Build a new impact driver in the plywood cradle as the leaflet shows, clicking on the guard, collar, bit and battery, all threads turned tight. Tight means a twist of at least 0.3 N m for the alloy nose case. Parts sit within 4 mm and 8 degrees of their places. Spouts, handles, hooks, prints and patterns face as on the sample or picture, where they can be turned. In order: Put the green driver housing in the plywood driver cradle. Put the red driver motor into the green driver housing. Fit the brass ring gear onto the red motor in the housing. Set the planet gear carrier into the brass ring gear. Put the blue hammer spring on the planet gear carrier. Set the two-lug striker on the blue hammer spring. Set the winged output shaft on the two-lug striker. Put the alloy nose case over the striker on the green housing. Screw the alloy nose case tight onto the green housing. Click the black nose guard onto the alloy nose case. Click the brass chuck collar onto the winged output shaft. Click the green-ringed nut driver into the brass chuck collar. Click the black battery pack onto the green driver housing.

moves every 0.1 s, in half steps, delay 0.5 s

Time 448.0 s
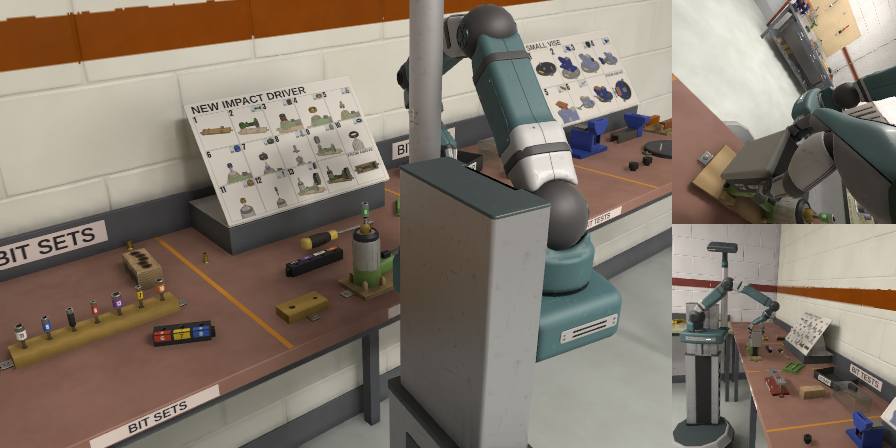C523 R550616592480597488554501416068t516506625i522589626m504589625e564533540

hold
B504500501
B512500500
B519500500
B516500499
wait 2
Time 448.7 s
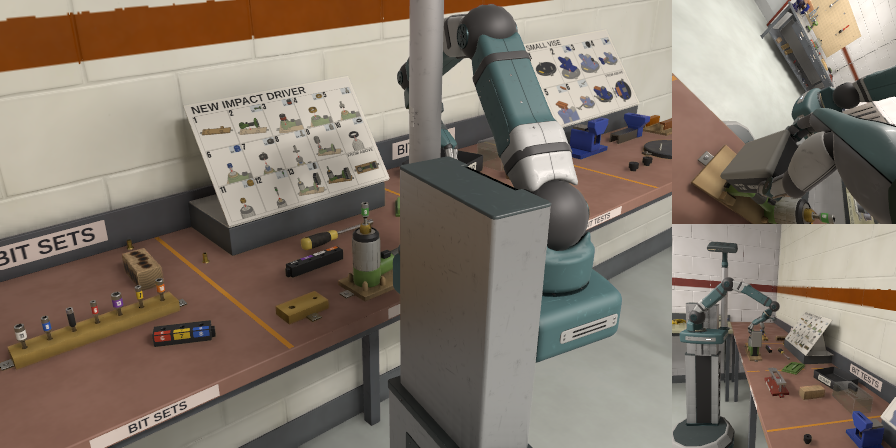C523 R550616592480597488554501416068t516506625i522589626m504589625e564533540

hold
hold
hold
hold
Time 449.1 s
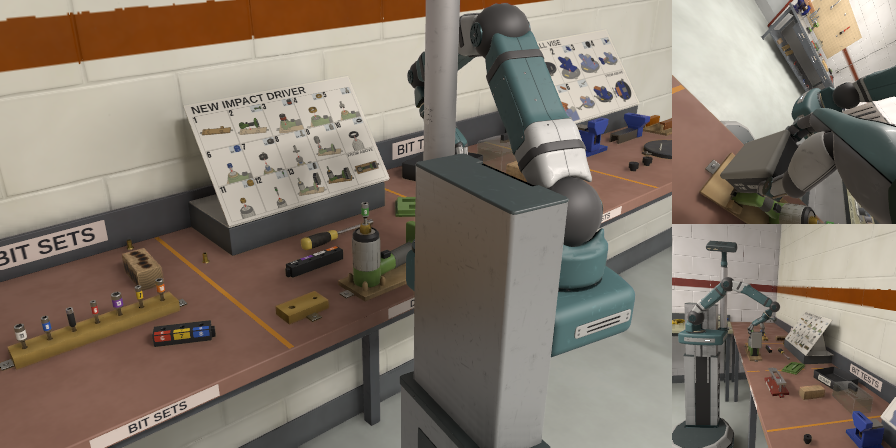C523 R556617596479597487554501416068t516506625i522589626m504589625e569533543

hold
R492498494500498500500
R483498491500494500500
R477498489500494500500
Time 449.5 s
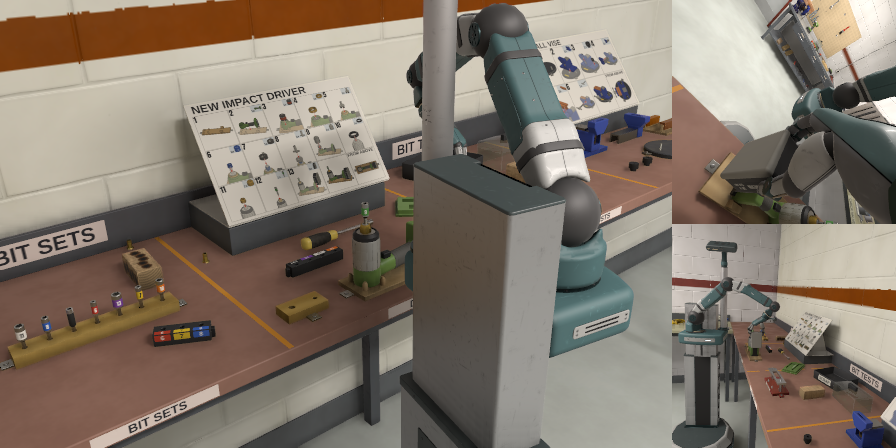C523 R555617595480597488554501416068t516506625i522589626m504589625e569533543

R479498489500494500500
R485498491500494502500
R490500495
R496500496
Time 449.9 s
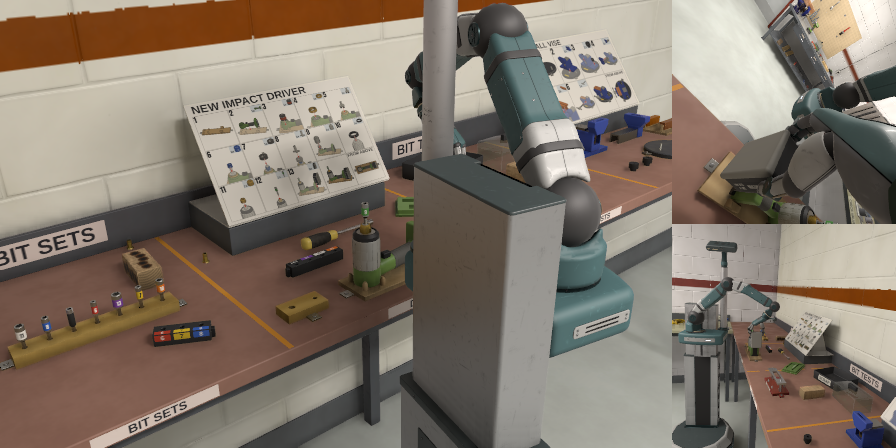C523 R554617594480597487556501417068t516506625i522589626m504589625e569533543

R500502498500500500500
R502506500
R502508500
R500512500
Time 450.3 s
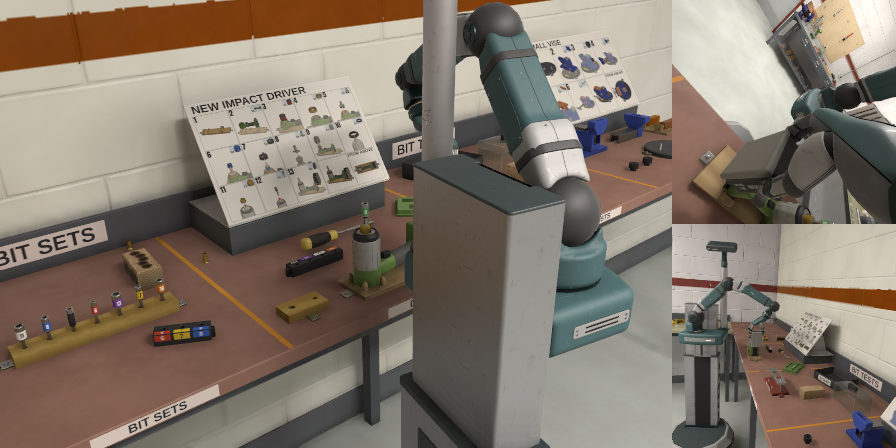C523 R550617592480597487559501420068t516506625i522589626m504589625e567532541

R500518500
R500522500
R502526498
R502530498
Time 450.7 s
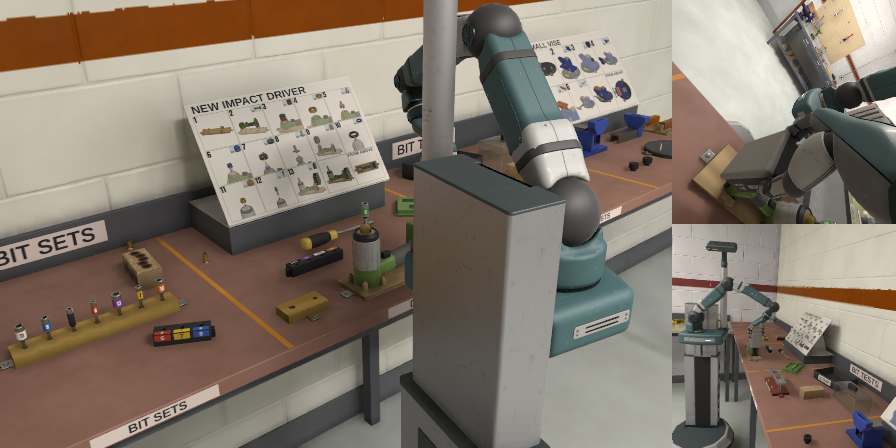C523 R549618592480597486559501420068t516506625i522589626m504589625e566533541

R500534500
R500534500
R500532500
R500528498
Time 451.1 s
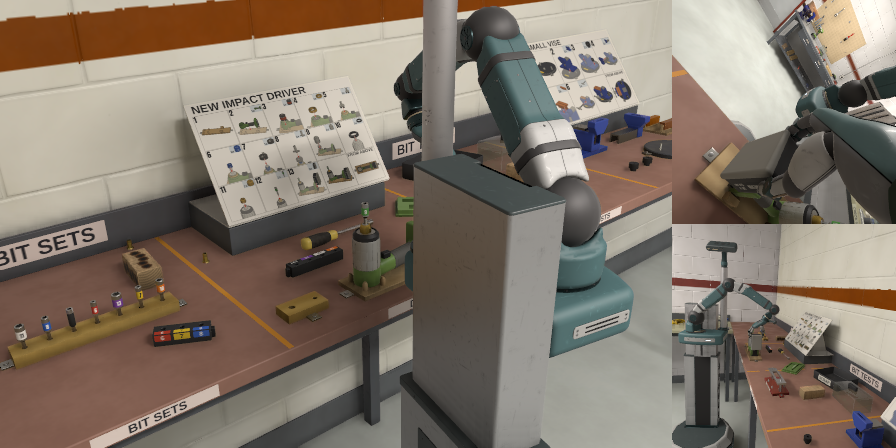C523 R549623592480597486560501420068t516506625i522589626m504589625e566534543

R502524498
R502518500
R500514500
R500510500
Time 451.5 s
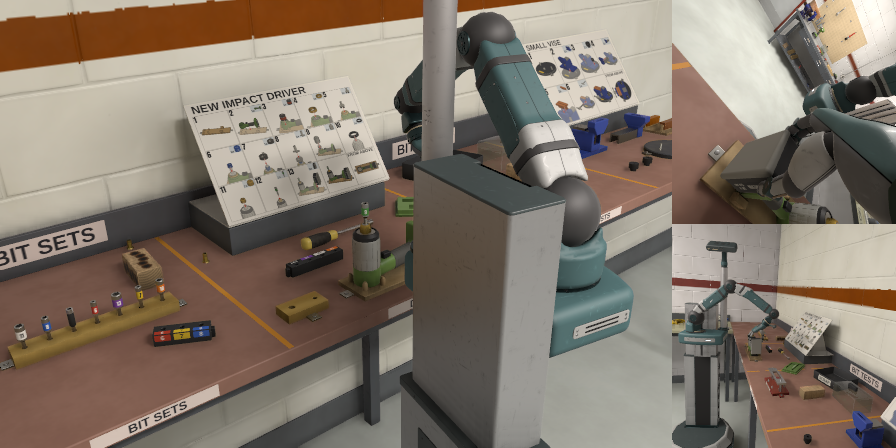C523 R549630592480597486560501420068t516506625i522589626m504589625e565537545

R500506498
R500506500
R500508500
R500514500
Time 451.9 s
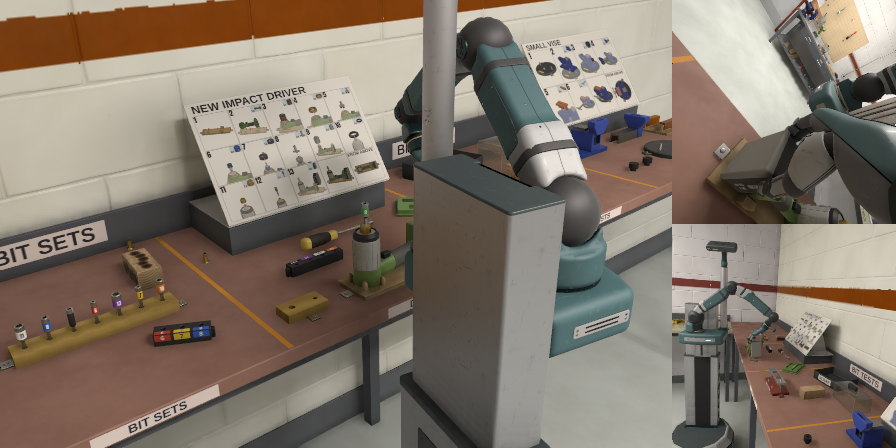C523 R549637592480597486559501420068t516506625i522589626m504589625e564539547

R500520500
R500524500
R500528500
R498532500
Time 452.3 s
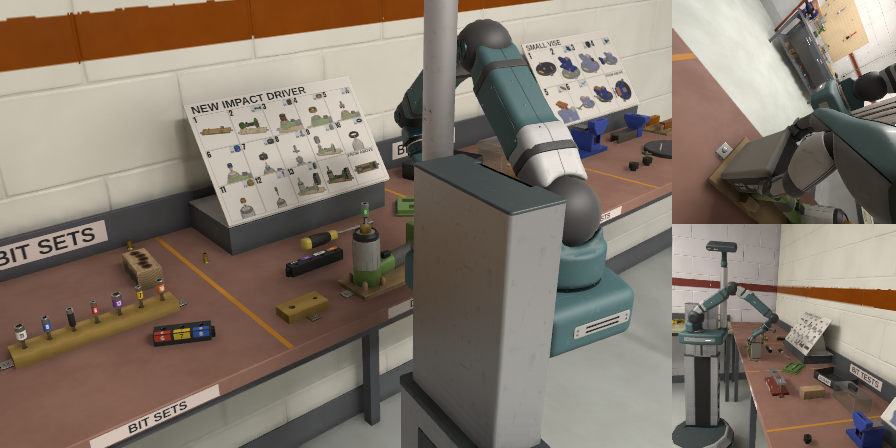C523 R549638592480597486559501420068t517506625i522589626m505589625e564540548

R498532500
hold
R496528498
R496516498
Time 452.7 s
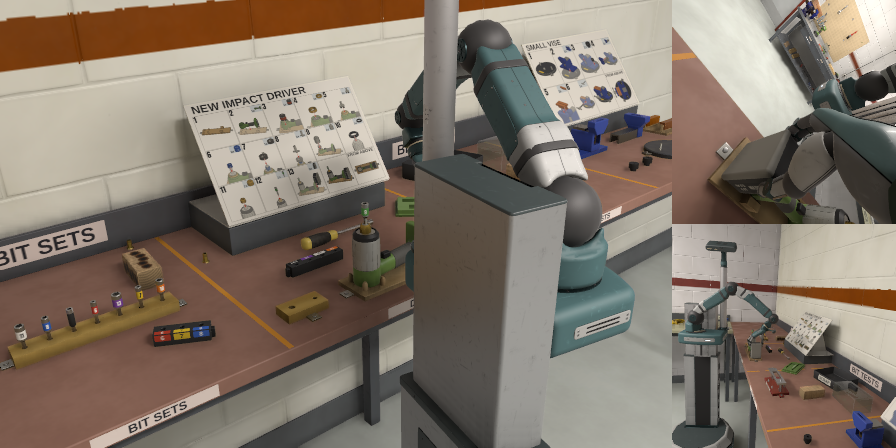C523 R550639592480597487559501420068t516506624i522588625m504589625e564540548

R496504500
R498504500
hold
hold
R500498500
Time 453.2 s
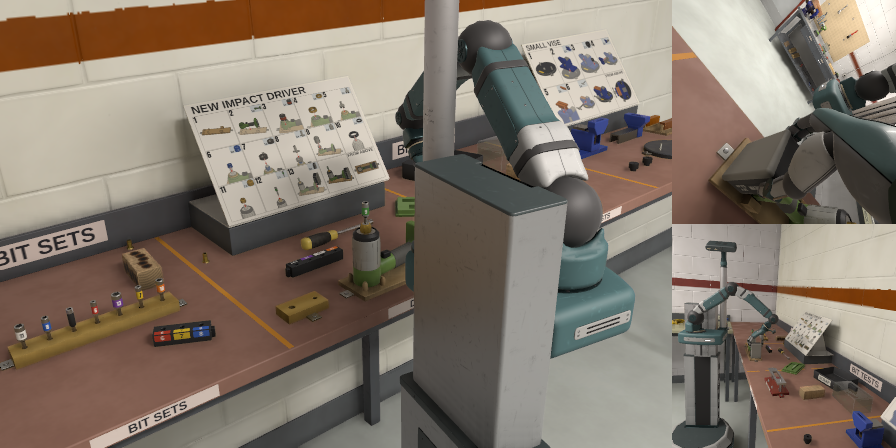C523 R550639592480597487559501419068t515505624i521588625m504589624e564541549

hold
hold
hold
R500498500
hold
